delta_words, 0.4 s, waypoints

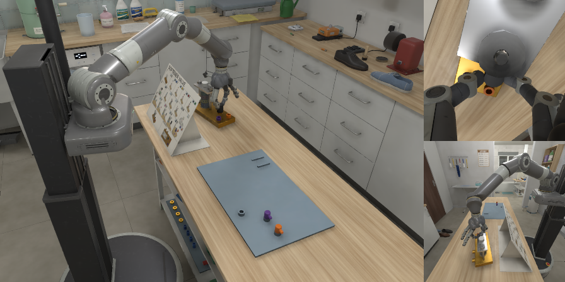R 43 848 1579, 0 100 0, 57 0 82, 28, tips 0 -28 175, 30 114 165, 0 24 177, -30 114 166. Base. Camera 936, 0 57 82, 100 0 0

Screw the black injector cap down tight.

R cw 39 close 15t500504499i500495504m500494498r500495504 B500500500
